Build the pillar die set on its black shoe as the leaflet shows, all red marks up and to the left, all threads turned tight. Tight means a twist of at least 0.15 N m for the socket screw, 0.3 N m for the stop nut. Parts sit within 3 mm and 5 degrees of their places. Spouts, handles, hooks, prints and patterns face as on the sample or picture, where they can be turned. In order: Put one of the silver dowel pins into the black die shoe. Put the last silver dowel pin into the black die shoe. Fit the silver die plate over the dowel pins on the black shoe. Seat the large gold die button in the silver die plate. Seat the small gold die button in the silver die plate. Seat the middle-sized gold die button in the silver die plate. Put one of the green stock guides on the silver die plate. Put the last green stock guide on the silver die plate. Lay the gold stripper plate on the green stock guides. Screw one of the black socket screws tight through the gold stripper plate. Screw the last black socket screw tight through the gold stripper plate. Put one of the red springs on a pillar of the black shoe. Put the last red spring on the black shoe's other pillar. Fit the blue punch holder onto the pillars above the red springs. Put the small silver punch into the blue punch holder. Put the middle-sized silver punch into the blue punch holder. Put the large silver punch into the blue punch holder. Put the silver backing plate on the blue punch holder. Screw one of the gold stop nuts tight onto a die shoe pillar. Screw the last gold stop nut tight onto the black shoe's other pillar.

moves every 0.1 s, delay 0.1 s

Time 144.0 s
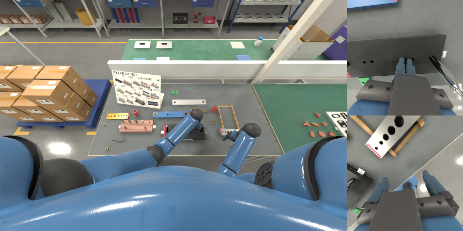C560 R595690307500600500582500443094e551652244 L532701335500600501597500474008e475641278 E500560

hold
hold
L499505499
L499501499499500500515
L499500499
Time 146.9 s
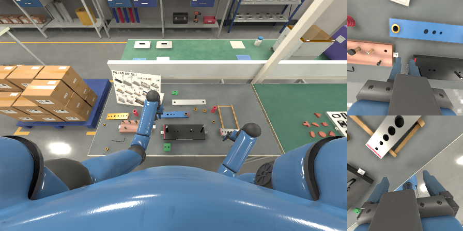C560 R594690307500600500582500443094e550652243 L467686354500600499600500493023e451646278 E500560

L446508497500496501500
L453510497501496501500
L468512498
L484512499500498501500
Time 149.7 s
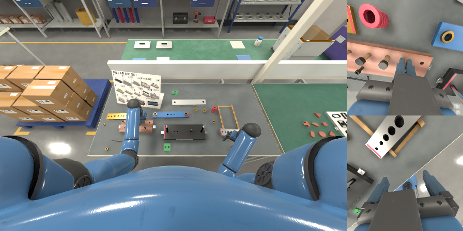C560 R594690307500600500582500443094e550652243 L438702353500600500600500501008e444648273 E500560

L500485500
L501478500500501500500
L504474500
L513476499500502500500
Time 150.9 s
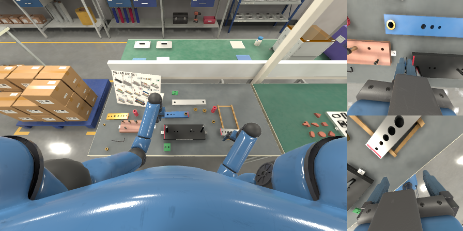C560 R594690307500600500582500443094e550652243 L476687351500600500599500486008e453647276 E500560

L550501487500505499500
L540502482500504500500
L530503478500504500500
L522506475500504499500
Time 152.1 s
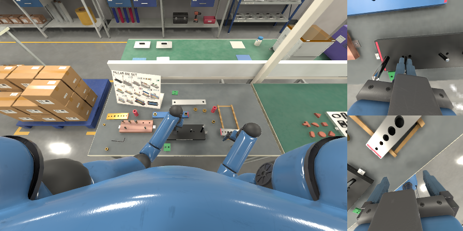C560 R594690307500600500582500443094e550652243 L502694335500600499597500474008e460648269 E500560

hold
hold
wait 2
L504502499
L508504497
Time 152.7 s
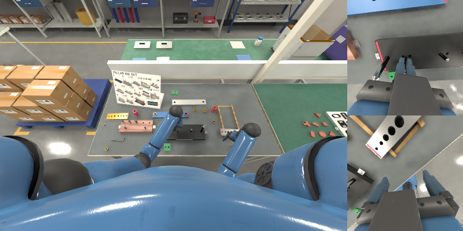C560 R594690307500600500582500443094e550652243 L502694335500600499597500474008e460648269 E500560

L509504497
L509503498
L505504499
L502504500
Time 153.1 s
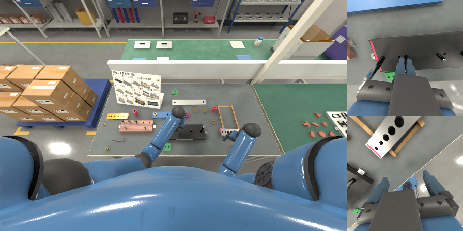C560 R594690307500600500582500443094e550652243 L506695334500600499597500474008e461648269 E500560

L500504500
L500505500
L499506499
L500505499
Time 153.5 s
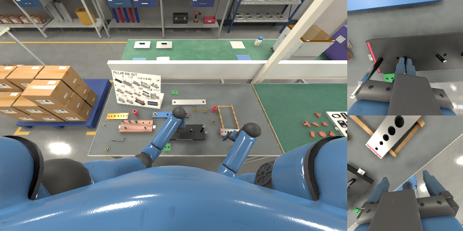C560 R594690307500600500582500443094e550652243 L506698334500600499597500474008e461648269 E500560

hold
L500503500500500500500
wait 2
L500506500
L500508500
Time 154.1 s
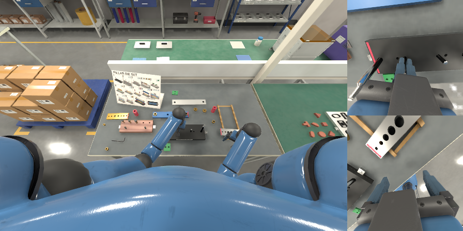C560 R594690307500600500582500443094e550652244 L506698335500600500597500474008e461648270 E500560

L499510499
L499512499
L499513499
L499512499
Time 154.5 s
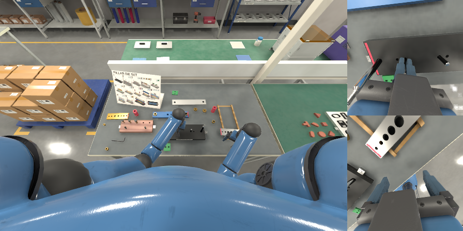C560 R594690307500600500582500443094e550652244 L506701335500600500597500474008e461648269 E500560

L499510499
hold
hold
L499505499
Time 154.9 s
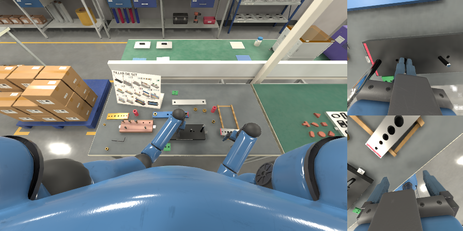C560 R595690307500600500582500443094e550652244 L506701335500600500597500474008e461648270 E500560

L500501500500500500515
L500500500
hold
hold
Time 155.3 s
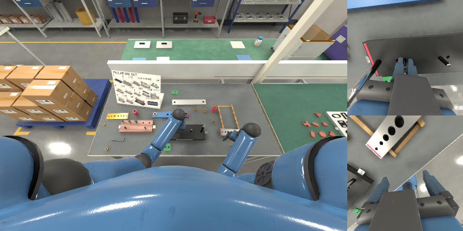C560 R594690307500600500582500443094e550652243 L506701334500600500597500475023e461648269 E500560

hold
hold
R500498501501496500476 L500493500
R501495503502490499500 L500485500
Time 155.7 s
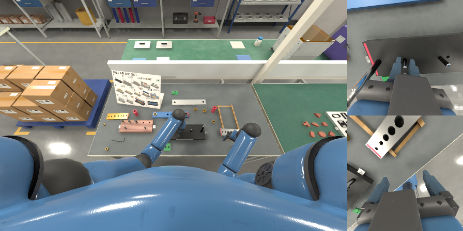C560 R594690307500600500583500444094e550652243 L506700334500600500597500474023e461648269 E500560

R502493507504481496500 L500476500
R502493512505473495500 L498470501500499500500
R502496517505468494500 L493471505502496499500
R504500521504464494500 L487477511503494498500
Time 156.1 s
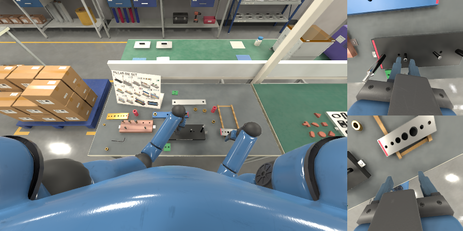C560 R595687311505600507596497474070e550652243 L506689335501600501597500476023e461648270 E500560

R504503521501462494500 L477484519504493497500
R503504521499461495500 L469489525505491497500
R502505520498461496500 L467496525504491498500
R502507519498462496500 L467500520503492499500
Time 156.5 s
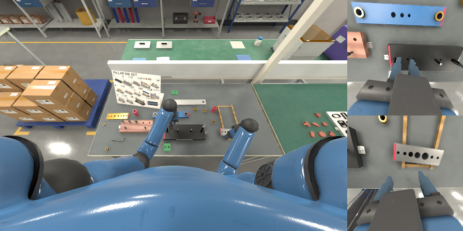C560 R597688320507599512594490531070e553652247 L495683344504600508599497488023e458648271 E500560

R502508519498462495500 L464501513503492499500
R503507519497461496500 L460500505503492500500
R502508517495461498500 L456500497502491500500
R502510516494462499500 L453501490501490500500
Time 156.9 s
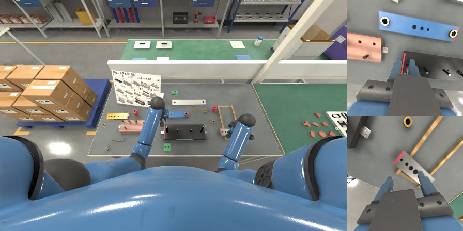C560 R598692329506599511560488579070e556652253 L478683348504599512600495500023e453649269 E500560

R501511513493465500500 L452501484501490501500
R501510509493470502500 L451501480501489501500
R500508504495479502500 L450501476500489501500
R500506501497487501500 L450501473500489501500
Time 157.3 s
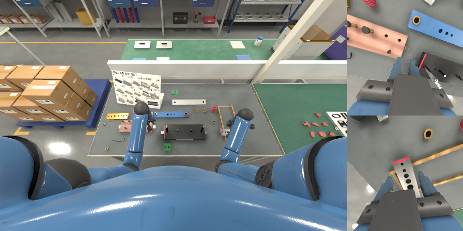C560 R598697334501600502515498599070e561650262 L456684340502599514599495516023e447651258 E500560

R500503500498494501500 L451501470500488501500
L451501469499488502500
L451501468498488502500
L451502468497488501500
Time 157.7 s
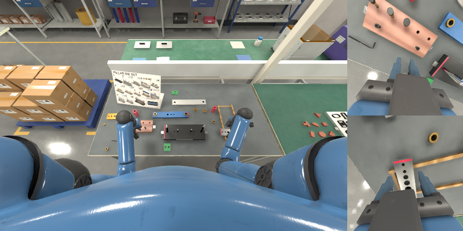C560 R598698334500600500506500600070e562650264 L434684327499599514594497534023e445652246 E500560

L452504468495489500500
L453505468494489500500
L456506470493489499500
L462508474494490498500
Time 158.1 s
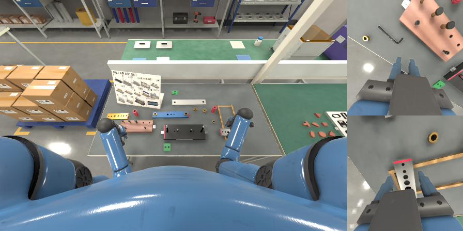C560 R598698334500600500507500600070e562650264 L413686313498600506587499550023e448652241 E500560

L474510482495493499500
L486510490497496499500
L494505497
L498501500
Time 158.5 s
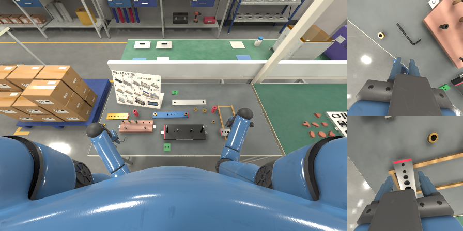C560 R598698334500600500507500600070e562650264 L404690306501600501582499557023e448652243 E500560

L500500500499500501500
hold
L500500500
hold
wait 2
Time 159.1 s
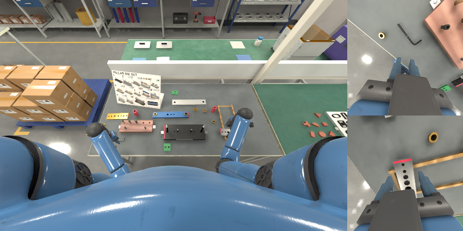C560 R598698334500600500507500600070e562650264 L403690306500600500582500557023e448652243 E500560

hold
R500505499
R500510499
R500515499
R500518499501500499500
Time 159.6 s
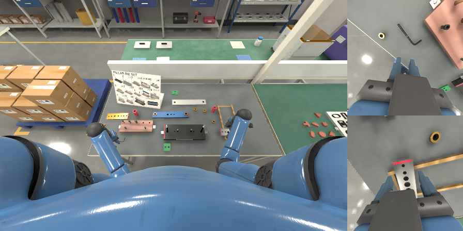C560 R598702334500600500507500600070e562650264 L403690306500600500582500557023e448652243 E500560

R499517499
R499513499
R500506500
hold
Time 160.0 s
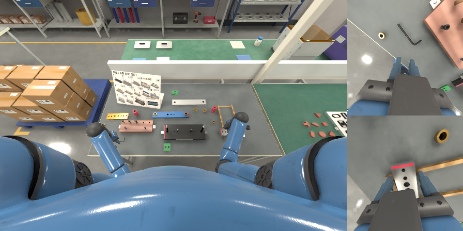C560 R598708334500600500507500600070e561650262 L403690306500600500582500557023e448652243 E500560

hold
R500500500500500500460
R500500500500500500460
R500500500500500500460
hold
R500499500500500500460
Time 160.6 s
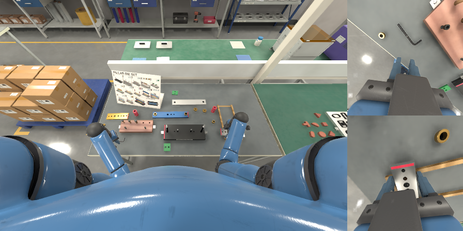C560 R598708334500600500507499600056e561650263 L403690306500600500582500557023e448652243 E500560

R500499500500500500490
R500499500500500500490
R500499500500500500490
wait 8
R500491500
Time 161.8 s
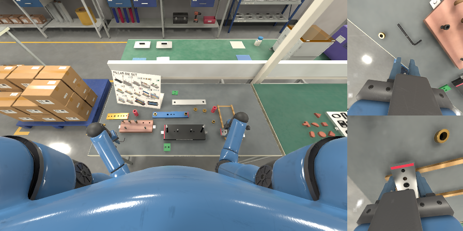C560 R598708334500600500507500600056e561650262 L403690306500600500582500557023e448652243 E500560

R500481500501500499500
R500466502507499495500
R496455502513499492500
R490449500516499491500
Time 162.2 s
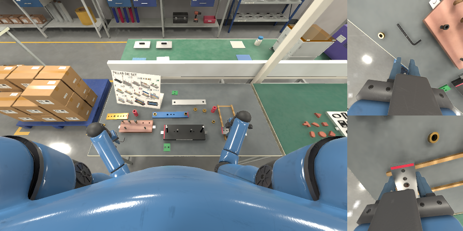C560 R597698334503600508506492600056e559651260 L403690306500600500582500557023e447652242 E500560

R484452497515499492500
R477459496513499495500
R470466495512499497500
R464473494511499498500
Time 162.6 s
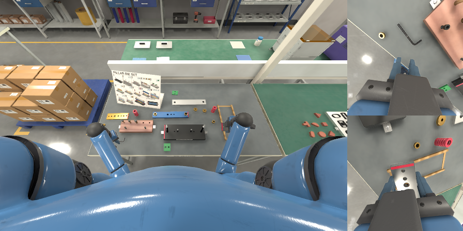C560 R589680333511595529503471596056e554652249 L403690306500600500582500557023e448652243 E500560

R459478492509499500500
R451481490506498503500
R443483489504497505500
R440485492502497507500
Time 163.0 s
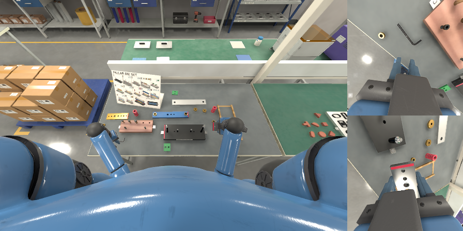C560 R569671329508591540503460592056e550651236 L403690306500600500582500557023e448652243 E500560

R439485497501497508500
R439485502500496508500
R439485506499496507500
R442486509499497506500
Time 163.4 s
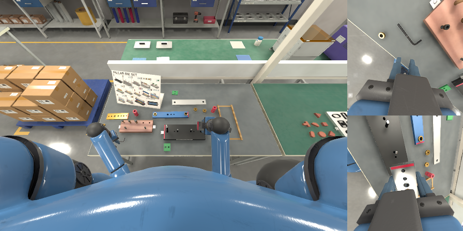C560 R543665328495591540504460592056e554651234 L403690306500600500582500557023e448652243 E500560

R445487511498497505500
R453493511496498503500
R461501509494498501500
R468509507493498499500
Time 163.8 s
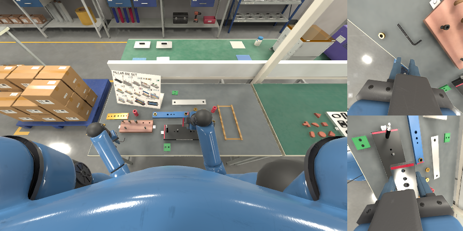C560 R519663333486593533504467594056e552652251 L404690306500600500582500557023e448652243 E500560

R473517506492499498500
R478527504490499496500
R484534502488499494500
R490538500486499492500
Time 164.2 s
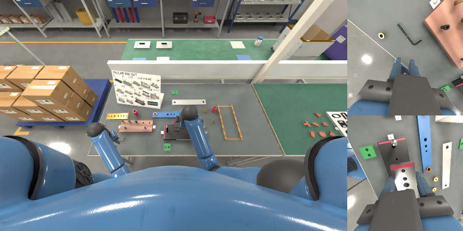C560 R509673335489597521501479598056e548651257 L403690306500600500582500557023e448652243 E500560

R495538498486499492500
R498529498489500493500
R500517498493500494500
R501506498
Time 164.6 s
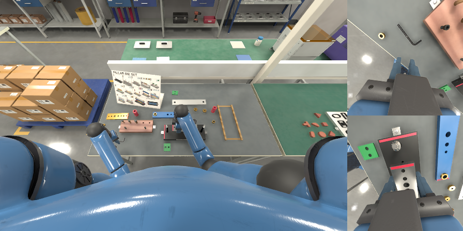C560 R507690334499600501499499600056e544650264 L404690306500600500582500557023e448652242 E500560

R501499499499500498500
R501497499
R501497499500500499500
hold
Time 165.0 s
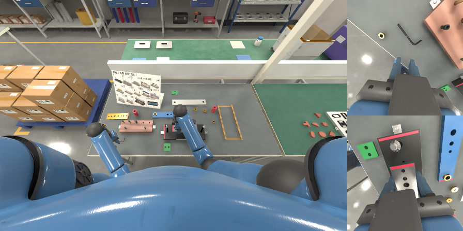C560 R507691334499600500499500600056e544650265 L403690306500600500582500557023e448652243 E500560

R500497500500500498500
hold
hold
hold
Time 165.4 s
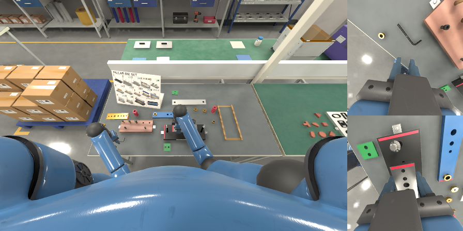C560 R507691334500600500499500600056e544650265 L403690306500600500582500557023e448652243 E500560

hold
hold
R501497499
hold
R500497499
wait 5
R501500499500500497500
R502503499500500495500
R501503499
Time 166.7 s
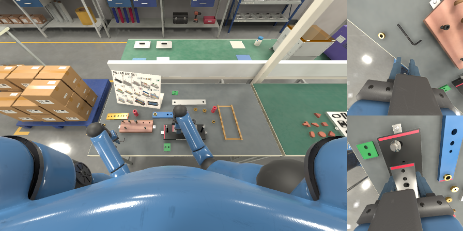C560 R507691334501600500499500600056e543650265 L403690306500600500582500557023e448652243 E500560

R500502500
R500502499
R500502499
R500502499
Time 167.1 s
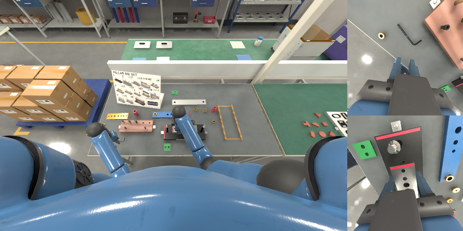C560 R507694334503600500499500600056e543650265 L403690306500600500582500557023e448652243 E500560

R501502499
hold
hold
hold
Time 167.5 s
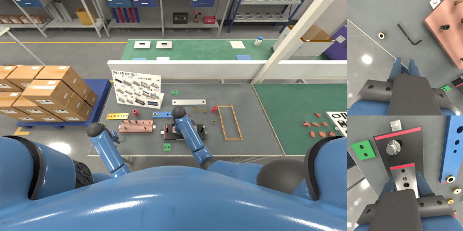C560 R508695334503600500499500600056e544650265 L404690306500600500582500557023e448652243 E500560

R500503499
R500508499
R501511499
R501513499
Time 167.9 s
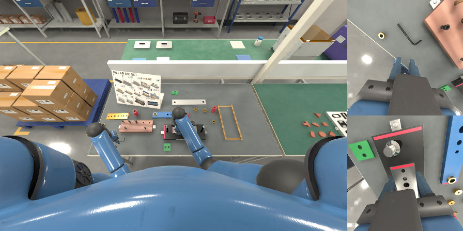C560 R507698334503600500499500600056e544650264 L403690306500600500582500557023e448652243 E500560

R500512499
R501510499
R501508499
R501507499
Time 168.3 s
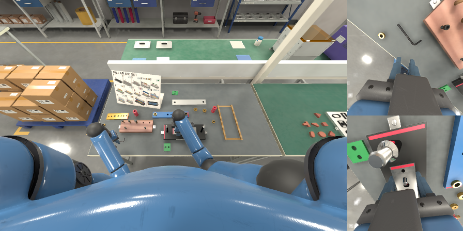C560 R508703334503600500499500600056e544650264 L403690306500600500582500557023e448652243 E500560

R501504499
hold
hold
R500500499
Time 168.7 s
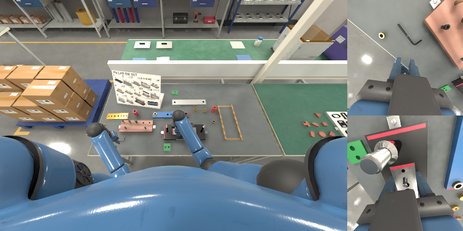C560 R508704334503600500499500600056e544650264 L404690306500600500582500557023e448652243 E500560

R500500499500500500513
hold
hold
hold
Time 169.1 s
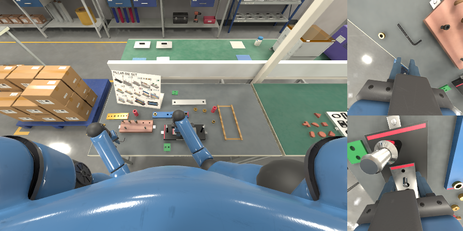C560 R508704334503600500499500600056e544650264 L404690306500600500582500557023e448652243 E500560

hold
hold
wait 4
R500499501
hold
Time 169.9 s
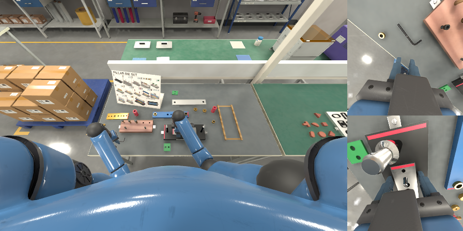C560 R508704334503600500499500600069e544650264 L403690306500600500582500557023e448652243 E500560

hold
hold
R500493500
R500486500
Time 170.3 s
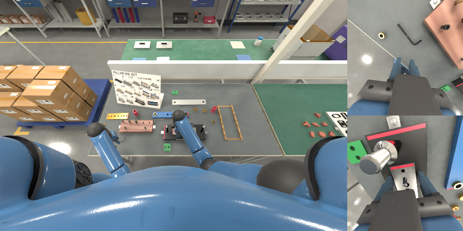C560 R508703334503600500499500600069e544650264 L404690306500600500582500557023e448652243 E500560

R500477500
R500470500500500500469
R502470501500501500500
R506474504500502500500
